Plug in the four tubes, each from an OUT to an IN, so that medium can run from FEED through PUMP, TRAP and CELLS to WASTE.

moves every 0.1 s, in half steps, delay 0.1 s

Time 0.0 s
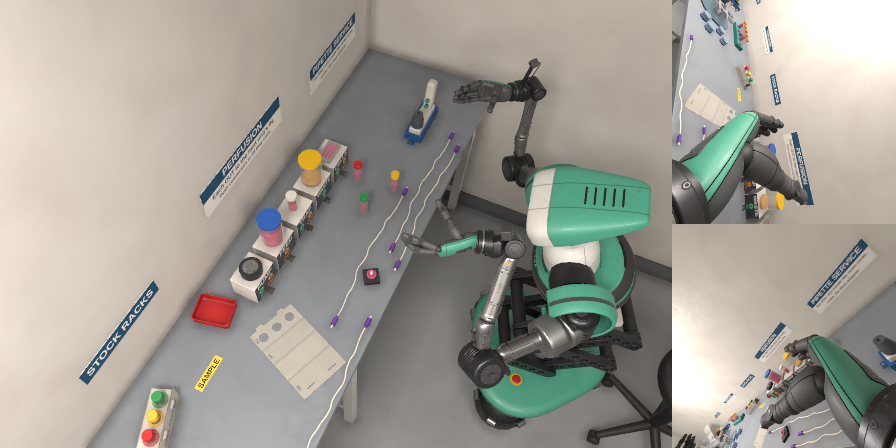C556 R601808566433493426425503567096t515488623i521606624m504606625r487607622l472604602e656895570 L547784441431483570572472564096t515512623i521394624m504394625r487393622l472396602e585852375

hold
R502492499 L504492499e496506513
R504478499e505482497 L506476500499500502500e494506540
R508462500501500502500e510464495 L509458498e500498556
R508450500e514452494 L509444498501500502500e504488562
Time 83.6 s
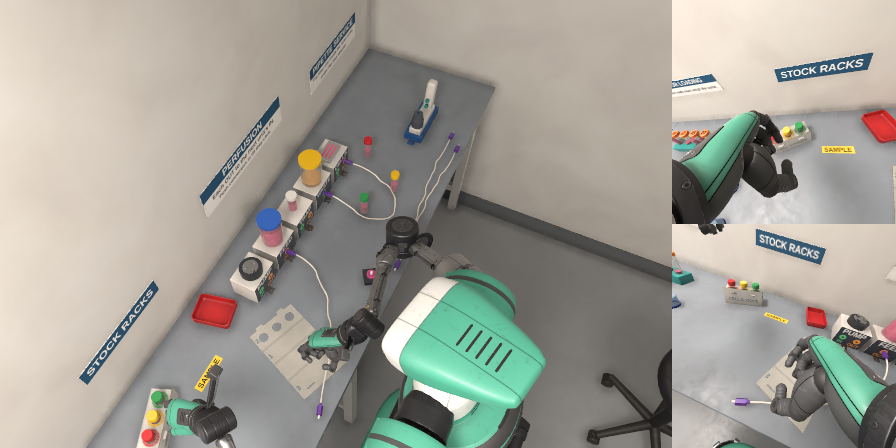C556 R478860377483591461409501542016t517525606i517569608m506543574r490540566l478539559e539839462 L408830346502593537600500494016t517475606i517431607m506456574r490459566l479461560e473821260

R500582431495474503500
R502588444495472503500e507538485
R503578468498478501500e514528496
R503560484498486501500e515520500
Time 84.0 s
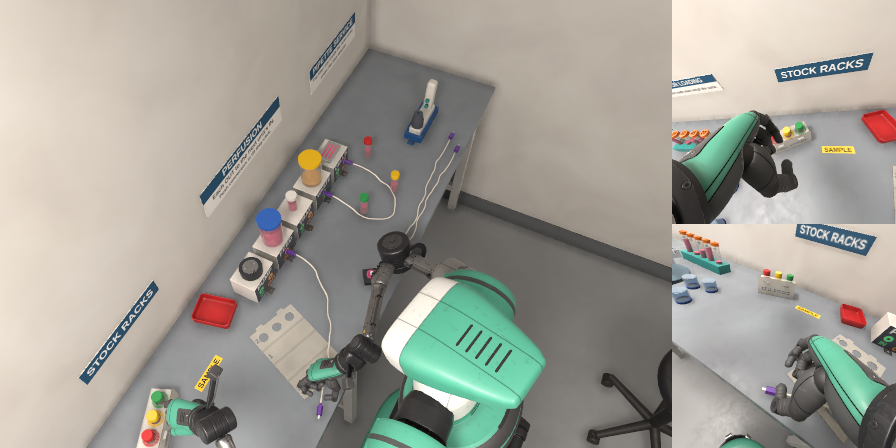C556 R478877361489590457403500524016t517525606i517569608m506543574r490540566l478539559e536847456 L408830346502593537600500494016t517475606i517431607m506456574r490459566l479461560e473821260

R501534496
hold
hold
hold
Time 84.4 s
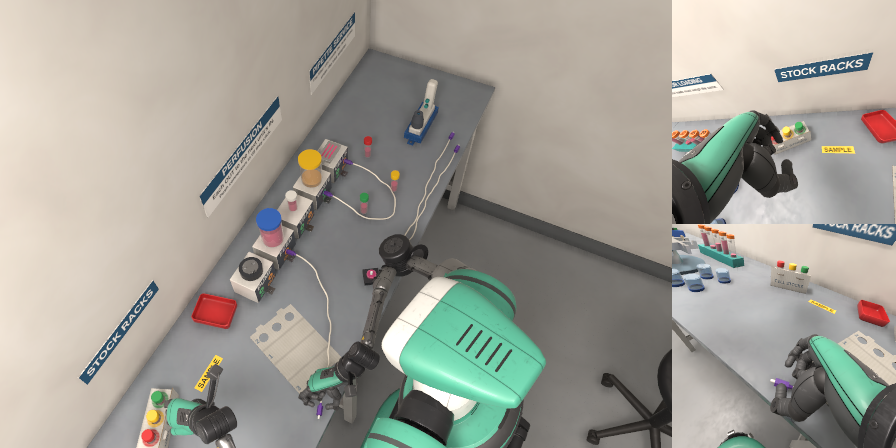C556 R479885359492589455402500518016t517525606i517569608m506543574r490540566l478539559e538850456 L408830347502593537600500494016t517475606i517431607m506456574r490459566l479461560e473821260

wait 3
R498518501500498500500
R497536503500496500500
R497544503500496500500
R498538501t501503500i501497500
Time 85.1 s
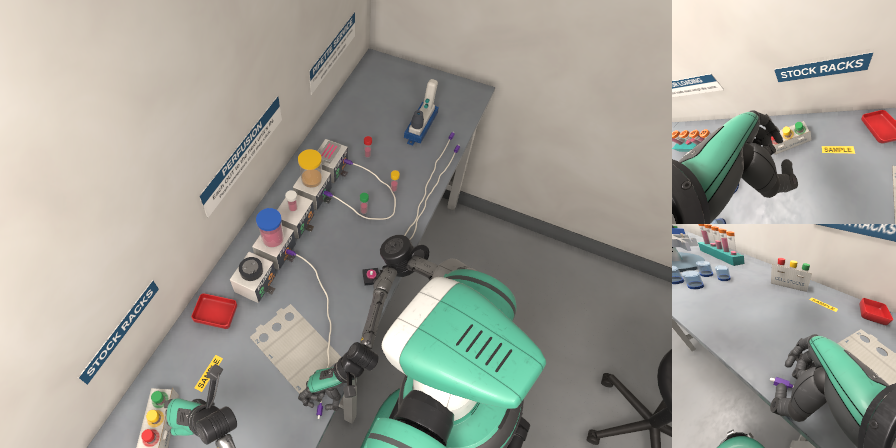C556 R478889360492589455401500517016t517525606i517569608m506543574r490540566l478539559e539852456 L408830346502593538600500494016t517475606i517431607m506456574r490459566l479461560e473821260

R500532500t501508500i501492500
R500524500t501508499i501496499
R501514498t501512495i502489494m500500498r500500498l501500498
R500504500t500499500i500497500m500500501r500500501l501500500
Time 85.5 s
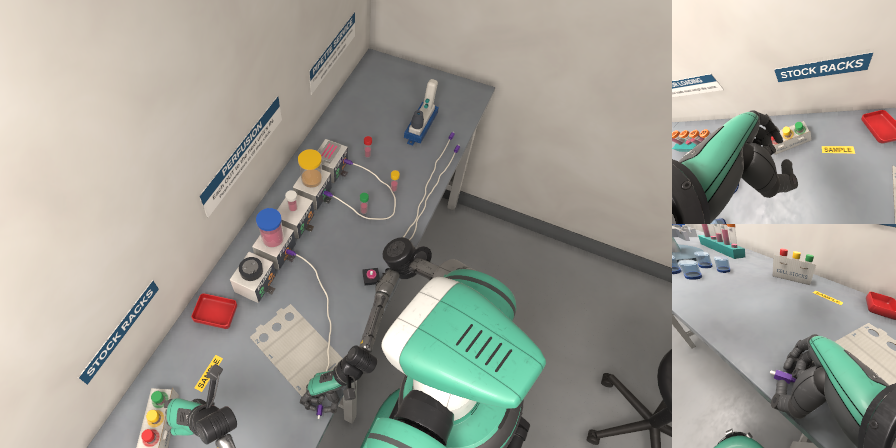C556 R478896360493589455401500516007t518531606i518563608m506543574r490540566l478539559e542855456 L408830346502593538600500494016t517475606i517431607m506456574r490459566l479461560e473821260

Ri499500502m500500501r500500501
Rt500506497i501491497m500500499r500500499l500501500
Rt503522487i505479486m500500497r500500497l500500498
Rt505530479i507473478m500500497
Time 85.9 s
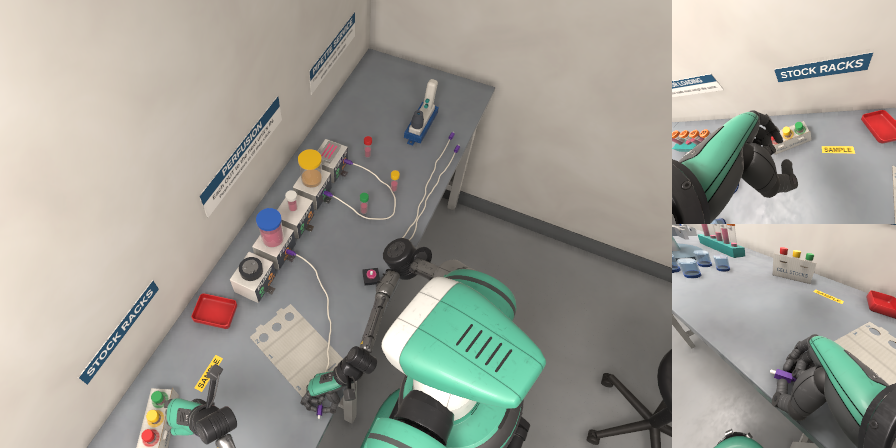C556 R478896360493589455401500516004t518533605i518559607m506543574r490540566l479539559e542855456 L408830347502593538600500494016t517475606i517431607m506456574r490459566l479461560e473821260

Rt504528481i506475481m500500497r500500497l501500497
Ri506476483m500500497r500500497
R500498500t503524484i505479486m500500497r500500497l501501498
R499480502t502521486i504481488m500500497r500500497l500500498
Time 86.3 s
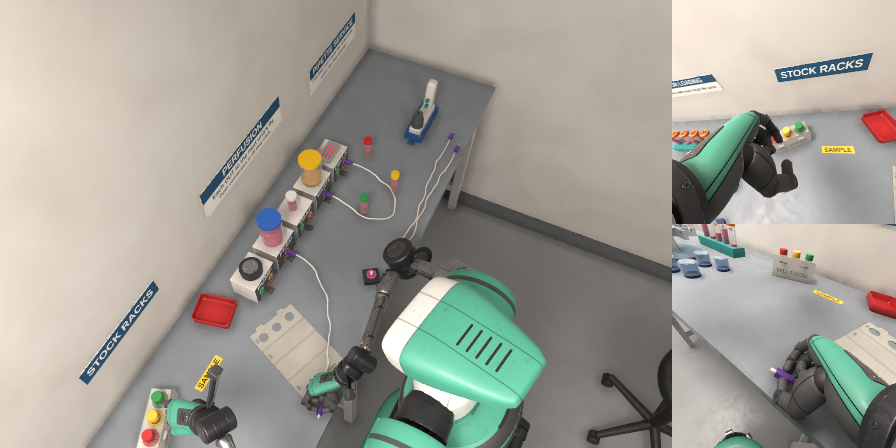C556 R478896360493589455401500516002t518534606i518558607m507543569r490540562l479539556e542855456 L408830347502593538600500494016t517475606i517431607m506456574r490459566l479461560e473821260

R498460506t502518488i504483489m500500497l500500498e491478508
R498446512497512497500t501515490i503485491m500500497r500501497l500500498e489476507
R498444520494526492500t501513492i503487492m500500497l500501498e489482503
R496446528493534489500t500511493i502488493m500501498r500501498
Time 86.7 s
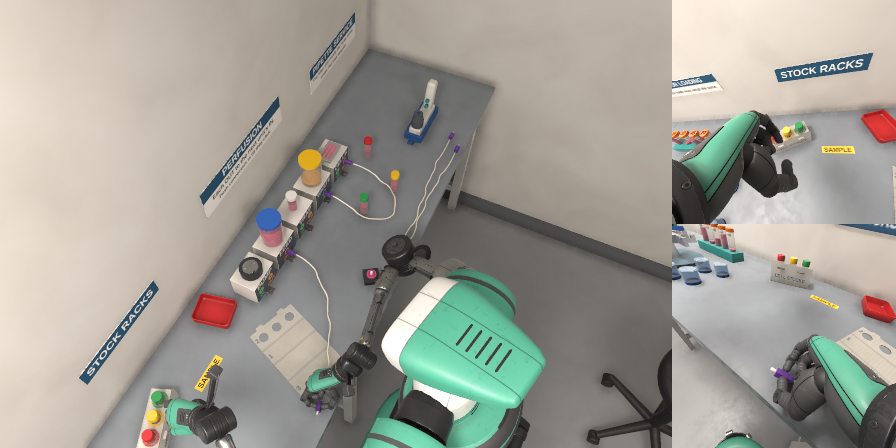C556 R478889361492589455402501519001t519535606i518558608m507543566r490540559l479540553e540852457 L408830347502593538600500494016t517475606i517431607m506456574r490459566l479461560e473821260

R494450534493536489500t500510494i502489494m500501498l500501499
R492456539493536489500t500509494i502490494m500501499r499501499l500501499
R491460543493536489500t500509495m500501499
R489464549495536490500r500501499l500501499
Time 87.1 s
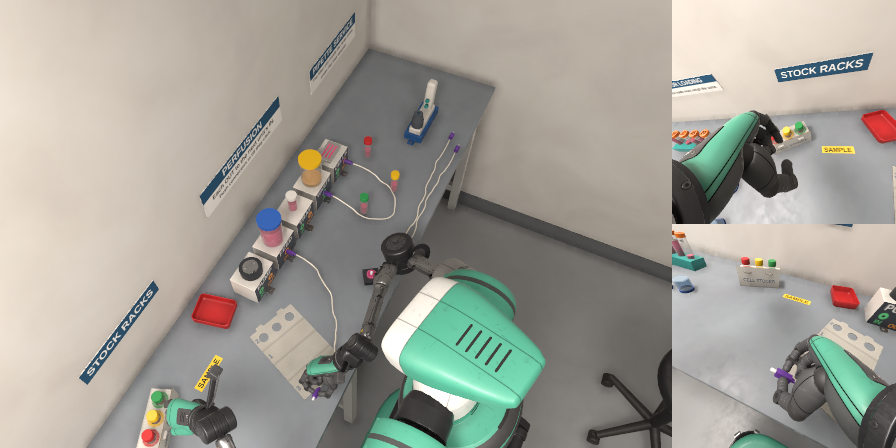C556 R477879368487587452410510543002t518534606i518558608m507544563r490541557l478541552e539850458 L408830346502593538600500494016t517475606i517431607m506456574r490459566l479461560e473821260

R488466553495536490500r500501499
R487472557493536489500e505484512
R487476559493534489500
R485478562493534489500
